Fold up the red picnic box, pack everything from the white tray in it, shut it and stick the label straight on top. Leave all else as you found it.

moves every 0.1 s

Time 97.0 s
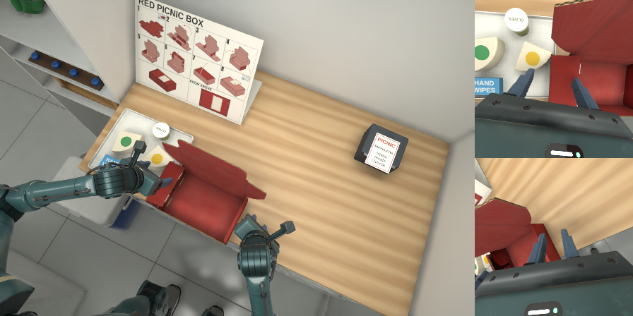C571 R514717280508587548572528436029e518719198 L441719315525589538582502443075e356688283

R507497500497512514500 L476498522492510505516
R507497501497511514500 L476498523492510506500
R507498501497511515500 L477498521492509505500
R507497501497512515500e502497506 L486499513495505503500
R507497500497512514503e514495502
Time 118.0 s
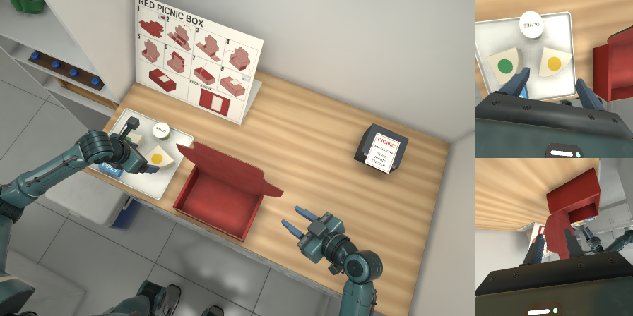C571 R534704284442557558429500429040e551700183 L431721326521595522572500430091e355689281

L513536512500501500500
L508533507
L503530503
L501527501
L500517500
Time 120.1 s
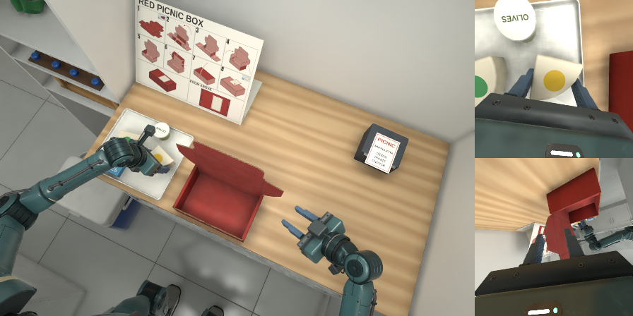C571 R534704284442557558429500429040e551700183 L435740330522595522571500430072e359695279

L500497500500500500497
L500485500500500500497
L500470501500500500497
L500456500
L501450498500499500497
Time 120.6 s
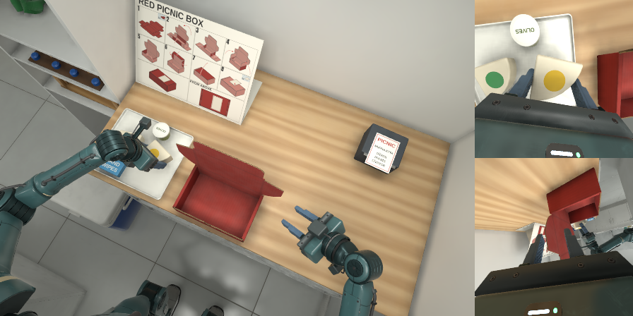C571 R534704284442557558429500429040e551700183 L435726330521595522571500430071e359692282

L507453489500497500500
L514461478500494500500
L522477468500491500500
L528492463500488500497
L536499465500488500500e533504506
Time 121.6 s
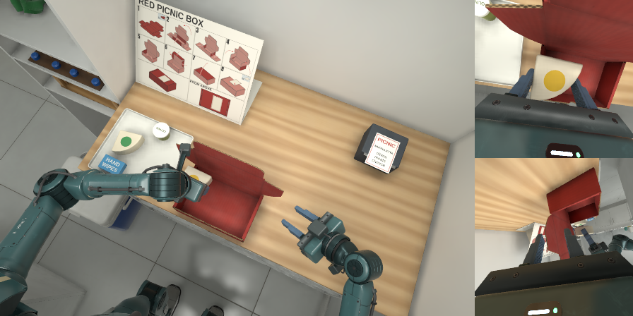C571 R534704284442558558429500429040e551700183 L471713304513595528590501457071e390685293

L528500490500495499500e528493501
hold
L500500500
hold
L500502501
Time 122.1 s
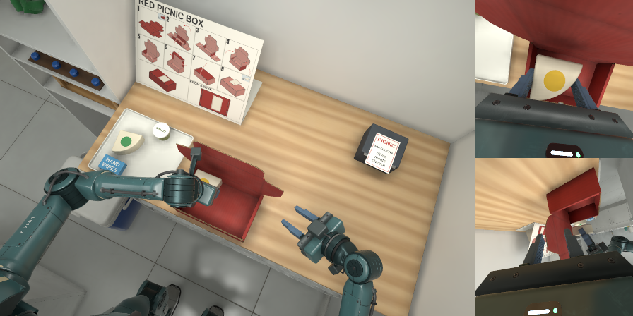C571 R534704284442557558429500429040e551700183 L476713303512595528592500460071e397683293

L502512505
L503524509
L504530511
L504530511
L503528507
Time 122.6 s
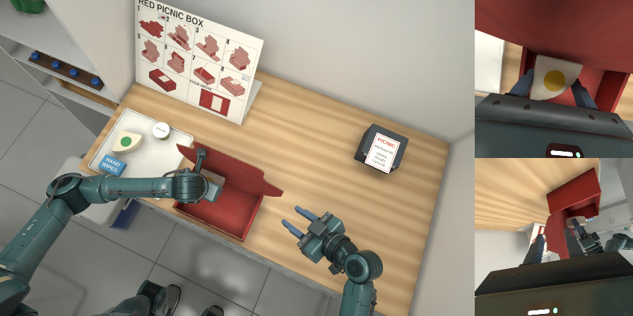C571 R534704284442557558429500429040e551700183 L477727308512595528592500460071e397687291

L501526503
L501525501
L500523500
L500519499
L500513500500500500507
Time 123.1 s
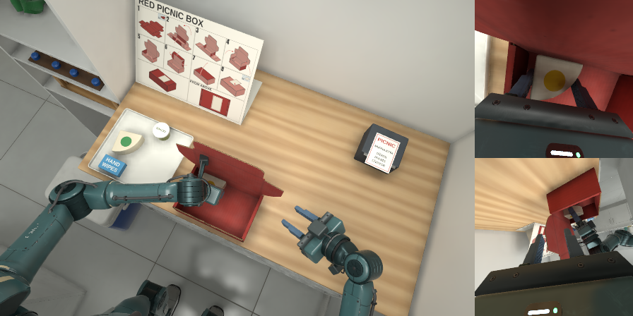C571 R534704284442557558429500429040e551700183 L477739308512595528592500460071e396692288

L500506500
hold
hold
L500500500
hold
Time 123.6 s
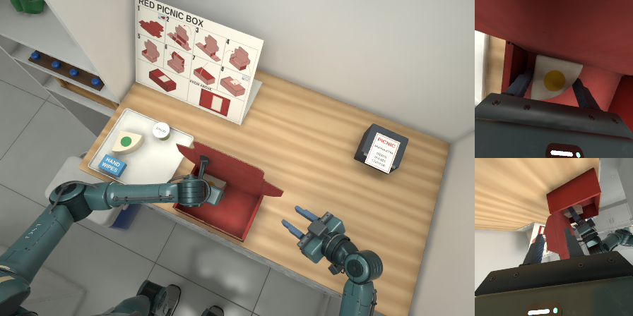C571 R534704284442557558429500429040e551700183 L477740308512595528592500460078e396693288

L500498500
L500486500e501492505
L500472500
L499461498
L497456495
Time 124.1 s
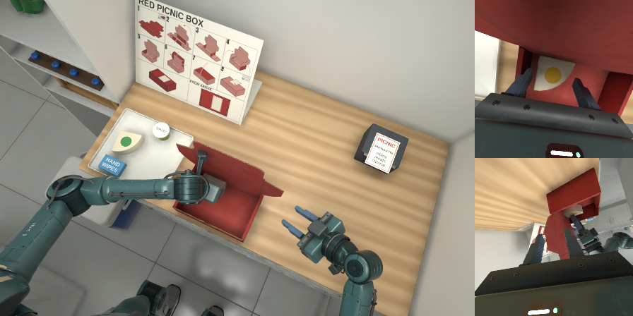C571 R534704284442557558429500429040e551700183 L477727307513595528592500460078e396689290

L489455493
L480461493500499500500
L467476501500498500500
L458491510500498501500e461494505
L454499518500498501500
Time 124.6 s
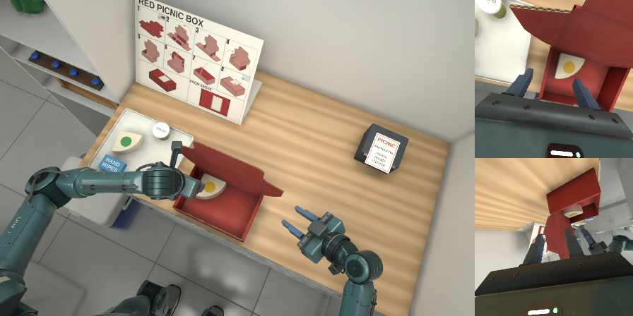C571 R534704284442557558429500429040e551700183 L462713308512595528592500462078e386684293

L455501523500498500500
L459503528500498500500
L465503534500498500500
L471504539500498500500
L476505543500498500500
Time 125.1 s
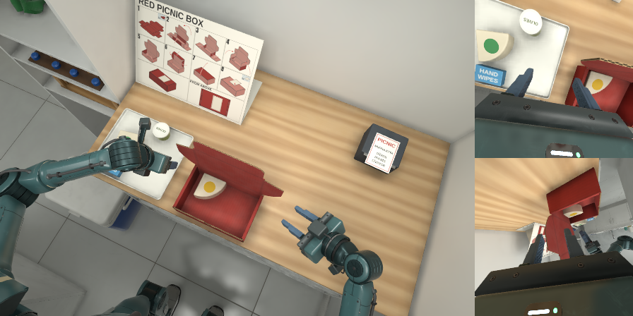C571 R534704284442557558429500429040e551700183 L442715325511595529594500465078e366681291

L481505546500498500500
L484506547500498500496
L484506547
L485505543501499500500
L491503527501499500500
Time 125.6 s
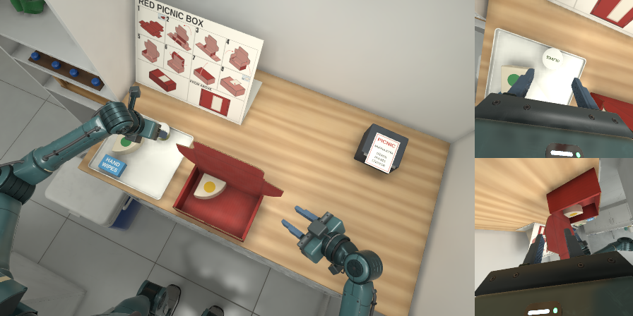C571 R534704284442557558429500429040e551700183 L432718349510595529595500468074e365678292

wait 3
L500500500
hold
hold
L500500500
hold
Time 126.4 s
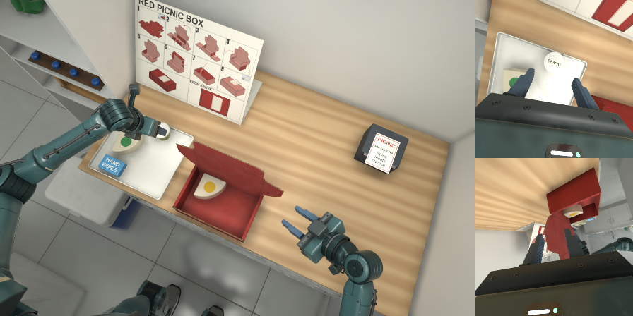C571 R534704284442557558429500429040e551700183 L432718349510595529595500468074e365678293

L501503502
L504517510
L506531517
L506536516e513507500
L504533510500500500500
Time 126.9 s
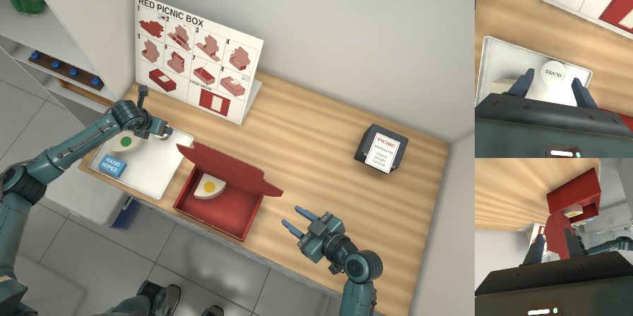C571 R534704284442557558429500429040e551700183 L434731355510595529595500468074e370680293

L501529504
L500526501
L500516500
hold
L500500500
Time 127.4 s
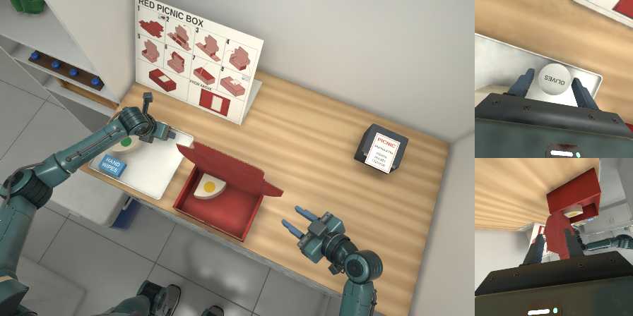C571 R534704284442557558429500429040e551700183 L435739356510595529595500468074e372684292

L500500500500500500497
hold
L500500500500500500497
hold
L500500500500500500497
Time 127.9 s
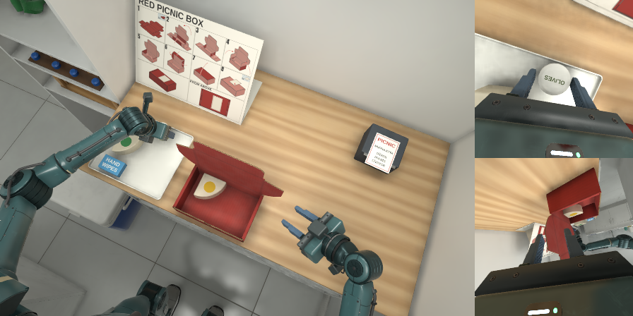C571 R534704284442557558429500429040e551700183 L435739356510595529595500468066e372684292

hold
L500500500500500500497
hold
L500500500500500500497
hold
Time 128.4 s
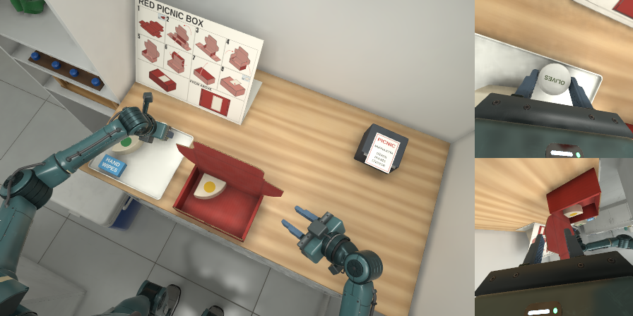C571 R534704284442557558429500429040e551700183 L434739356510595529595500468059e372684292

L500500500500500500497
hold
L500500500500500500497
hold
L500500500500500500497
hold
L500497500500500500497
L500485500
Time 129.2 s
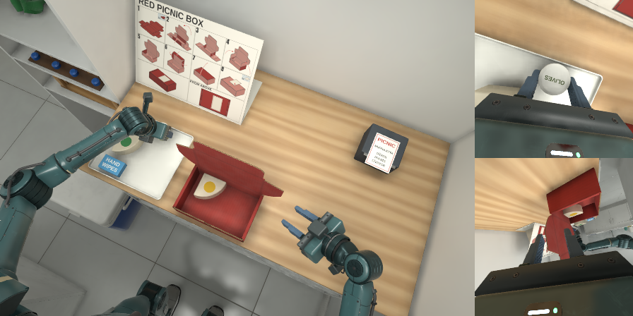C571 R534704284442557558429500429040e551700183 L435739356510595529595500468054e372684292

L500469500500500500497
L500455499
L501449496
L504453486500500500497
L506463472
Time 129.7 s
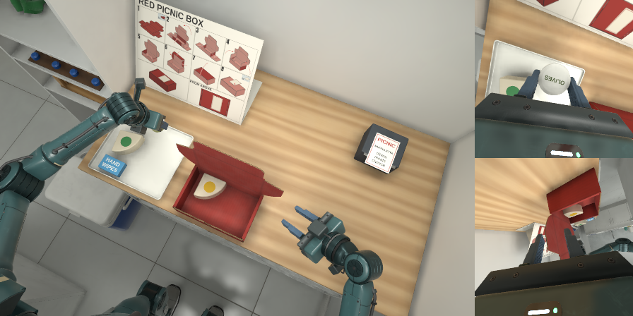C571 R534704284442557558429500429040e551700183 L435717353510595529595500468054e370677294

L509479460
L512492452e492503497
L513500448e495506496
L514502447e500508496
L518502448
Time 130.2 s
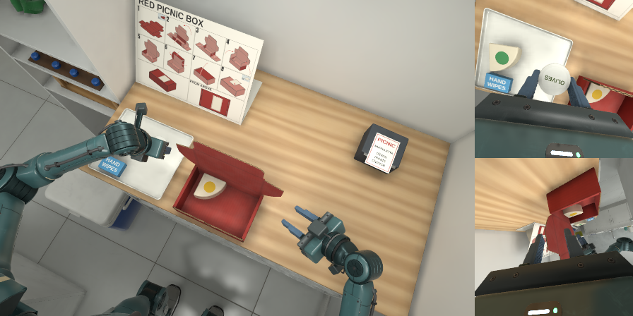C571 R534704284442557558429500429040e551700183 L442711329510595529595500468054e367678293

L522502449
L527501453
L532501456e531504504
L537502460e536491509
L540501463e540482511
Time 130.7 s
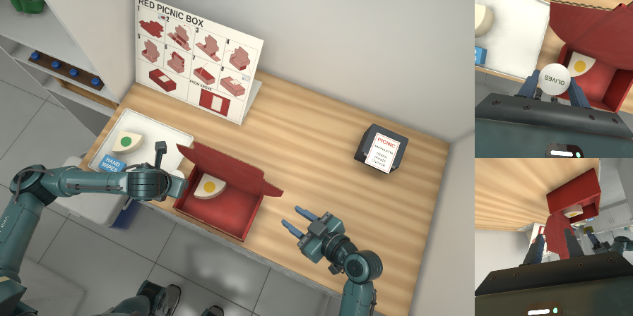C571 R534704284442557558429500429040e551700183 L458712304510595529595500468054e381681295

L541501465500500500500e544484507
L539501468e543487503
L525501480e528492500
hold
hold
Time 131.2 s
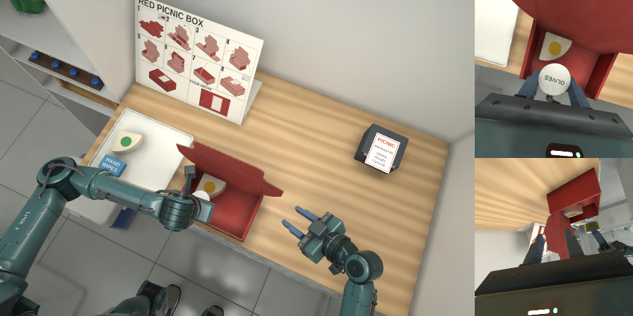C571 R534704284442557558429500429040e551700183 L473713292509595529595500468054e397675297

hold
hold
hold
L500499500
hold
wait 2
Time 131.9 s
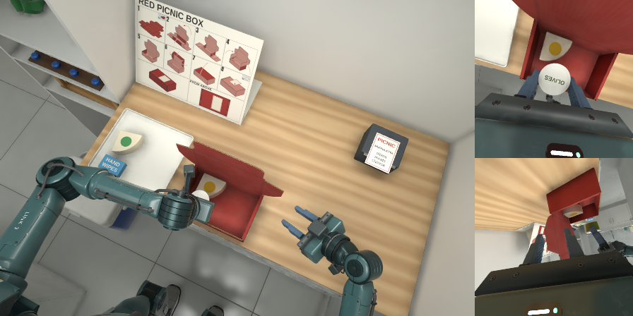C571 R534704284442557558429500429040e551700183 L473713292510595529595500468054e397675297

L501513500
L501526501
L500532501
L501531502
L500530501
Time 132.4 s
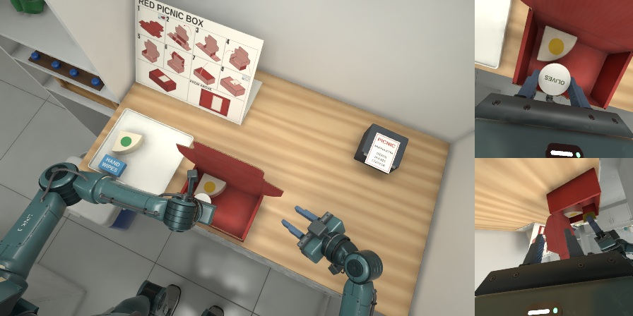C571 R534704284442557558429500429040e551700183 L474725293510595529595500468054e396680295

L500527500
L500524500
L500522500e499506497
L500518500
L500513500500500500507
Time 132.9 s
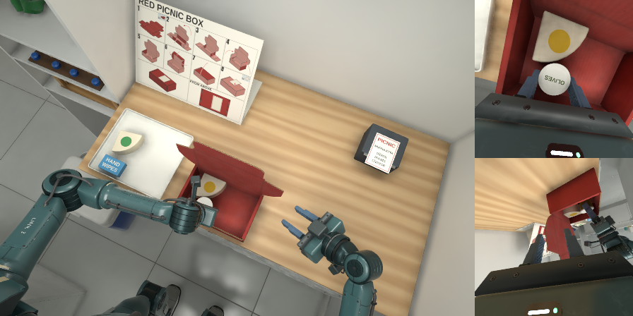C571 R534704284442557558429500429040e551700183 L474737293510595529595500468054e395685292

L500507500
hold
hold
L500497500
L500485500
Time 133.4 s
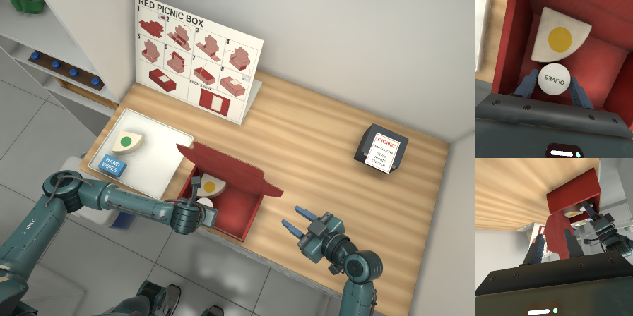C571 R534704284442557558429500429040e551700183 L474739293510595529595500468061e395686292

L500470500
L500458499
L498453500e504479510
L489456504
L477465509500501500506
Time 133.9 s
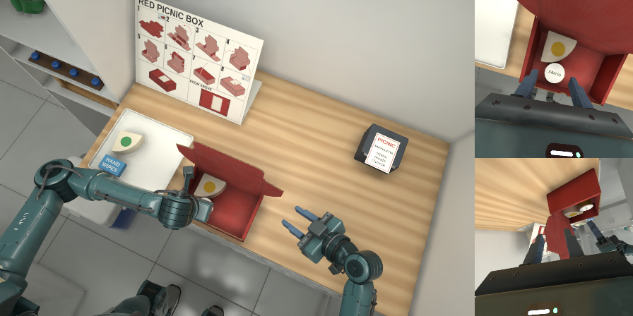C571 R534705284442557558429500429040e551700183 L471716294510595529595500468061e394677296

L464482513
L456496517500501500509
L452504518500502501500
L451505518500502501504e445493493
L451505518500502500500e444489489
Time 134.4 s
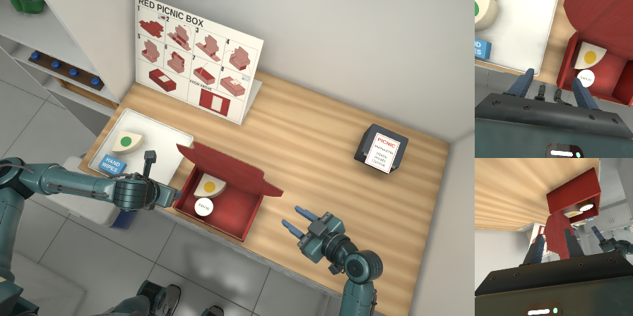C571 R534704284442557558429500429040e551700183 L446715302511595529594500465075e369674295

L451504518500502500504
L451505518
L452505519500501500504
L452504519500502500500
L451504518500502500504
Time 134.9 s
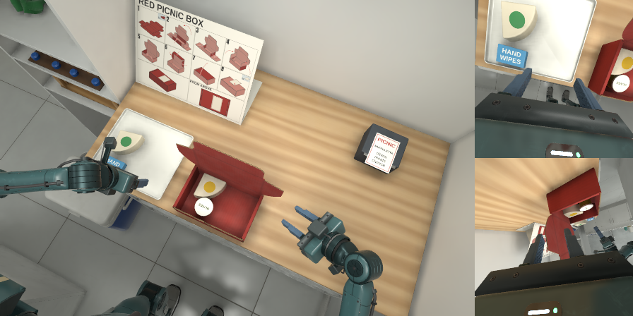C571 R534704284442557558429500429040e551700183 L420717312512595528592500462087e342667284

L451504518500502500500
L451504518500502501504
L452504518
L455504518500501500500
L471503511
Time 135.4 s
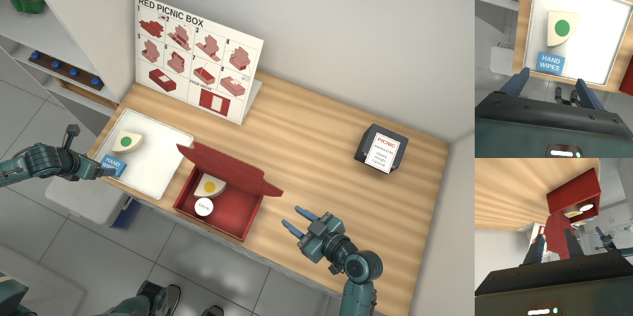C571 R534704284442557558429500429040e551700183 L394719320513595528591500459091e324656268

hold
hold
L501500500
L501503502
L505516509500501500500
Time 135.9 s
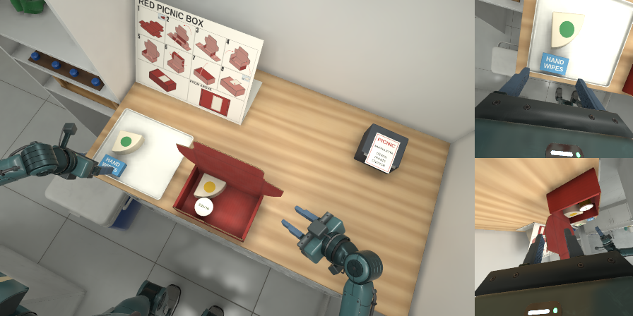C571 R534704284442557558429500429040e551700183 L394720321513595528591500459091e323655267

L509531516
L508536515
L505533509
L502530504e507509506
L501526501
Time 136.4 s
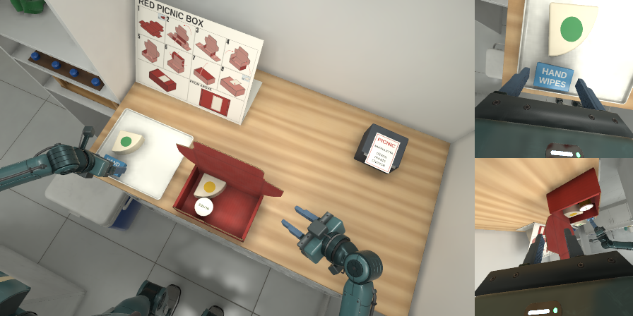C571 R534704284442557558429500429040e551700183 L397738326513595528591500458091e329663273

L500515500
L500506499
hold
L500500500500500500497
hold
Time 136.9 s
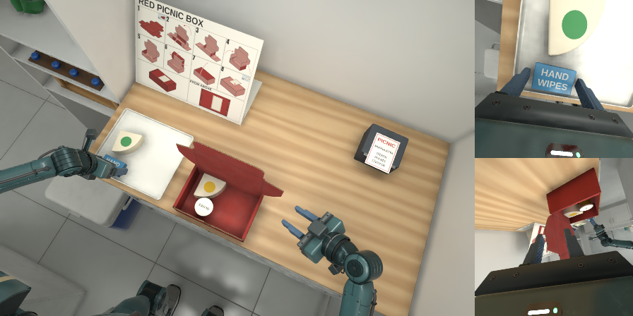C571 R534704284442557558429500429040e551700183 L397741326513595528591500458088e330664273

L499499500500500500497
hold
L500500500500500500497
hold
L500500500500500500497
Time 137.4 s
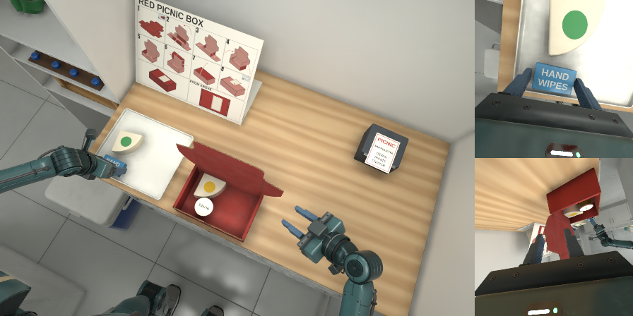C571 R534704284442557558429500429040e551700183 L397741326513595528591500458080e330664273

L500500500
L500500500500500500497
hold
L500500500500500500497
hold
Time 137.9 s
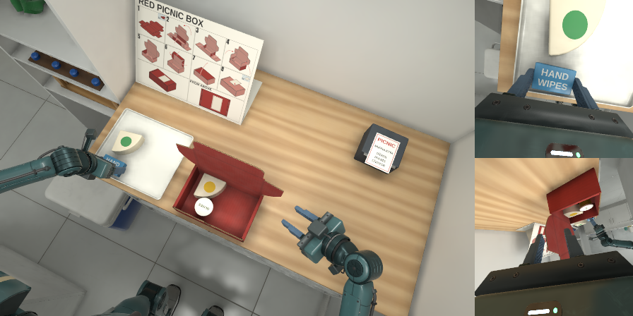C571 R534704284442557558429500429040e551700183 L397741326513595528591500458074e329664273

L500500500500500500497
hold
L500497500500500500497
L500485500
L501471502500500500497
L504461508
L509456515
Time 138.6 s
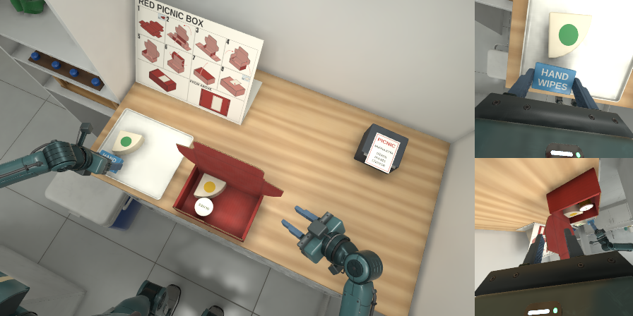C571 R534704284442557558429500429040e551700183 L397730328513595528591500458074e329661273

L517455515
L524460508
L533474494
L541489482e522505519
L545497476
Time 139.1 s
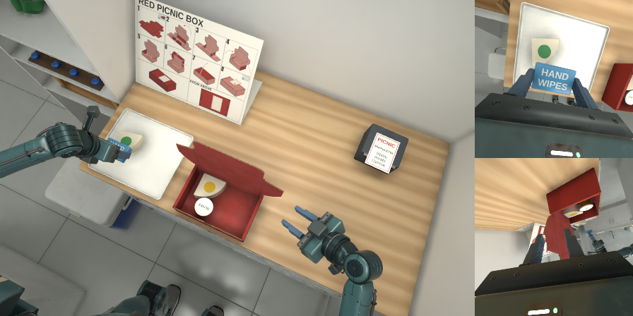C571 R534704284442557558429500429040e551700183 L412713329513595528591500458074e337662281

L545500474
L545501473
L545501472
L545501472
L544500473500499500500
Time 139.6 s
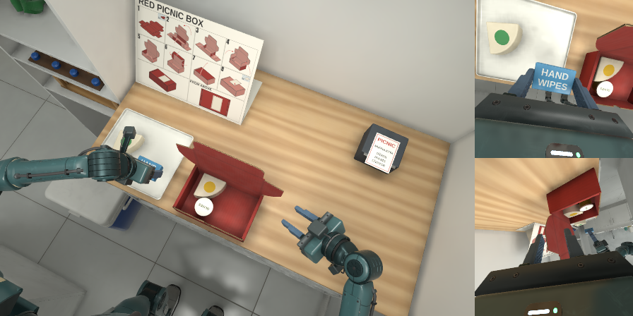C571 R534704284442558558429500429040e551700183 L434714316513595528591500458074e355669292

L544500474
L545501473e547506512
L545501473
L544500473
L544500473
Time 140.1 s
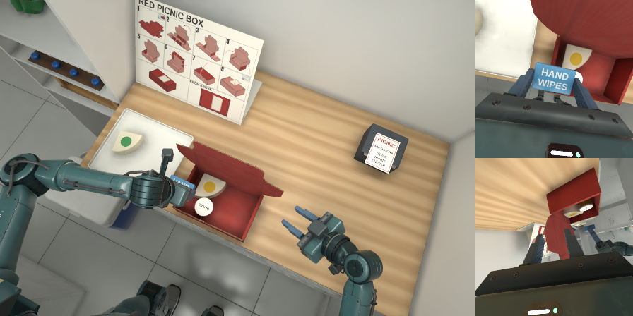C571 R534704284442558558429500429040e551700183 L458714302512595528591500459074e381673298

L545500473
L545501473
L544501473
L544500473500499500500
L542500474e545496487
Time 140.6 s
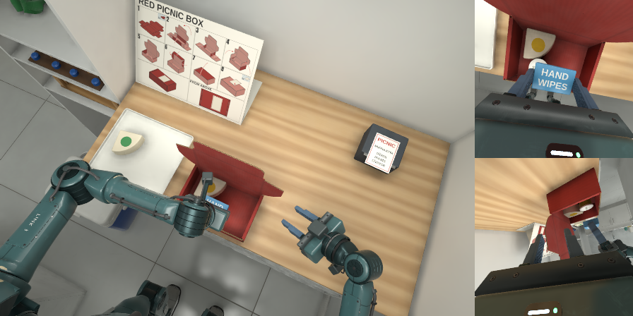C571 R534704284442558558429500429040e551700183 L485714287512595528592500460074e408675294

L526500483e527496491
hold
hold
L499500501
L501502500
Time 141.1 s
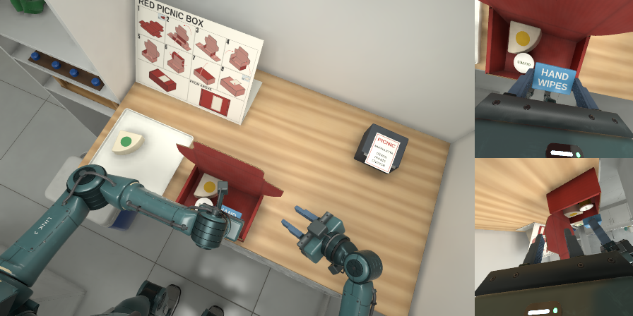C571 R534704284442558558429500429040e551700183 L492714283512595528592500460074e415674292

L501513501
L500526502
L500532503
L501531502
L501529501
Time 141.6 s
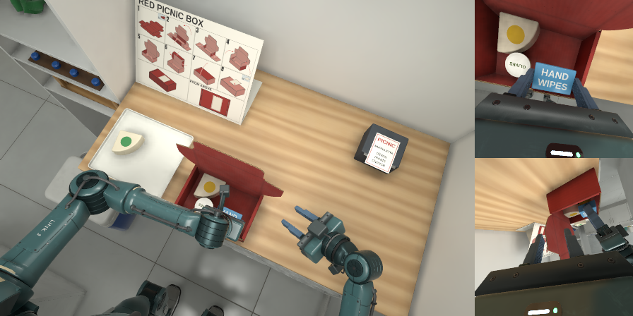C571 R534704284442557558429500429040e551700183 L492725284512595528592500460074e414680290

L500527501
L499524500
L500522500
L500518500e499505498
L500513499500500500507e500502499
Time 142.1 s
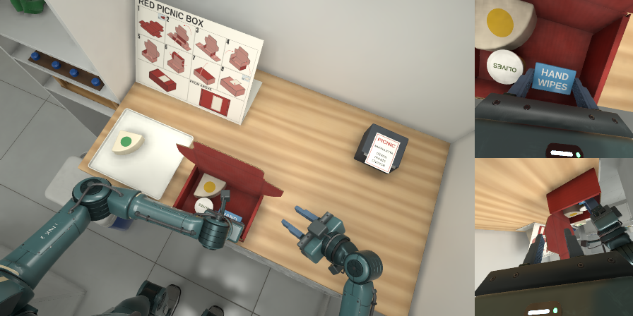C571 R534704284442557558429500429040e551700183 L492739284512595528592500460074e413685288

L500506500
L500502500
hold
L500497500
L500484500
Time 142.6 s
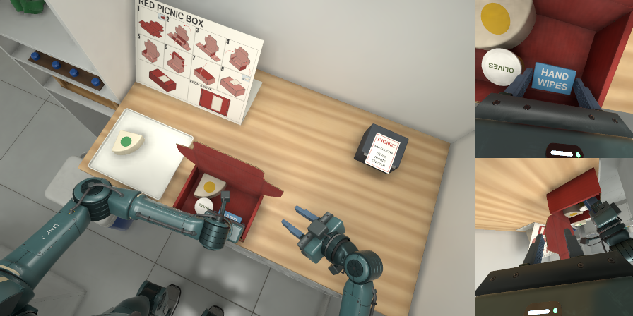C571 R534704284442557558429500429040e551700183 L492740284512595528592500460081e413685288

L500469500
L500456500
L498450501
L488456508500499500500e494480512
L476467516500498500500e479483515
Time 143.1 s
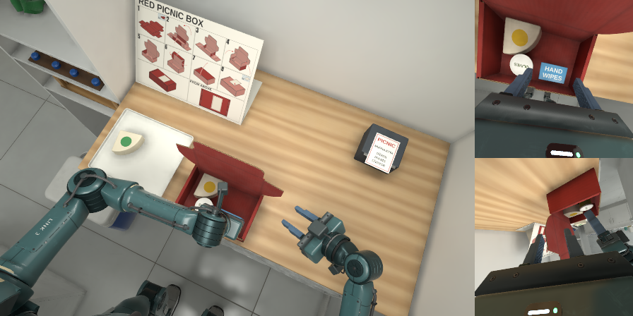C571 R534704284442557558429500429040e551700183 L491721284512595528592500460081e413677292

L464483524500498500500
L457496529500498500500
L454503531500497500500
L455503531500497500504
L455502531500497501500
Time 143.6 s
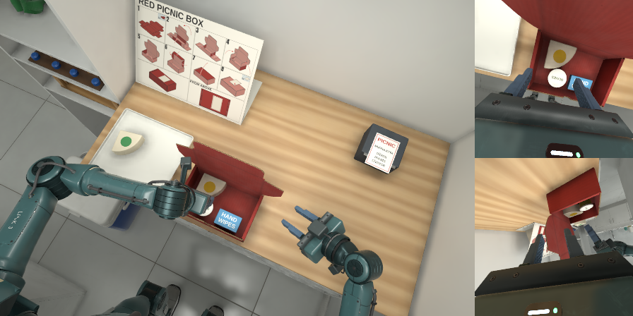C571 R534704284442557558429500429040e551700183 L468715299511595529594499465081e389675297

L454502531500497501500e450492501
L455502531500497500500
L455502531500498500500
L455503531500498500500
L454502530500497500503
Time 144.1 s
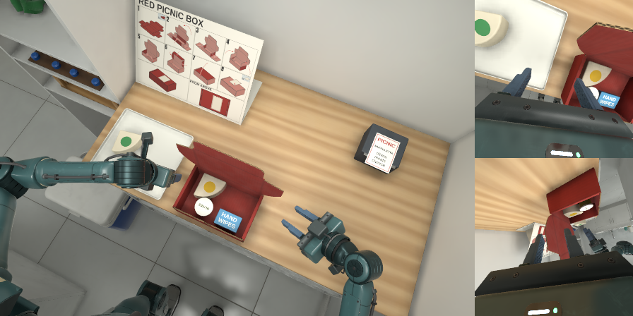C571 R534704284442557558429500429040e551700183 L443716316510595529595500469085e363671294

L454502530500497500500
L455502531500497500500
L455503531500497500500e468487486
L455502531500497500500
L455502531
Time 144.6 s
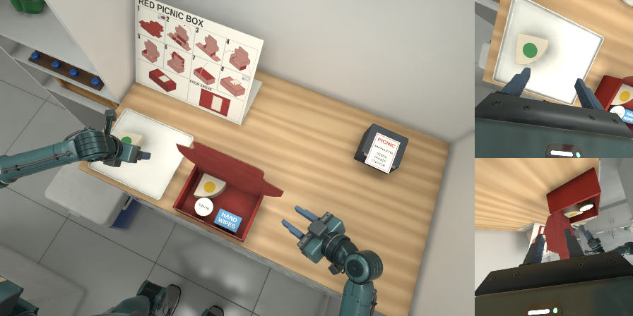C571 R534704284442557558429500429040e551700183 L418718332508595530597499474088e344666286

L458502528500498501500
L473501518500498501503
hold
hold
hold
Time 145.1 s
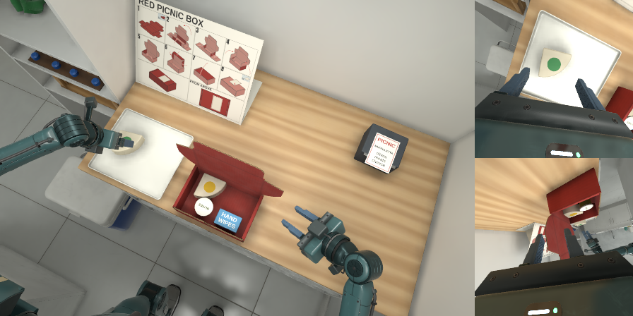C571 R534704284442557558429500429040e551700183 L406718339507595530597500476091e339664283

L500500500
hold
hold
L503517509
L505533517
L505538515500501500500
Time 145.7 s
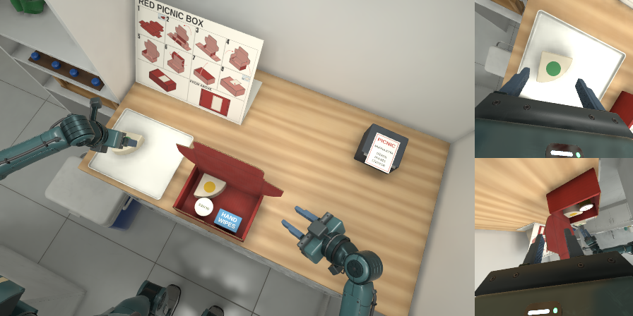C571 R534704284442557558429500429040e551700183 L407723342507595530597500476091e342667284

L503533509
L501530503
L500526500
L499516500
hold
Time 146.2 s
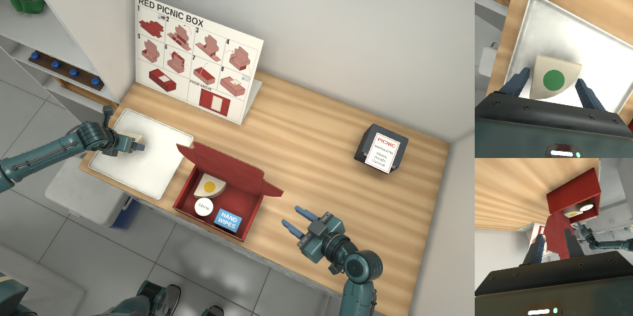C571 R534704284442557558429500429040e551700183 L408740345507595530597500475091e345672284

hold
L501499500500500500497
hold
L500500500500500500497
L500500500500500500497
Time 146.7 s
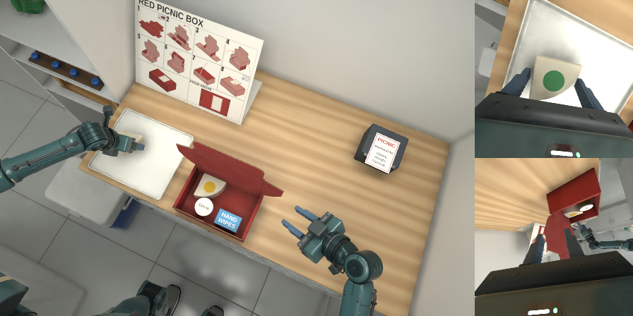C571 R534704284442557558429500429040e551700183 L408739345507595530597500475085e345672284

hold
L500500500500500500497
hold
L500500500500500500497
hold
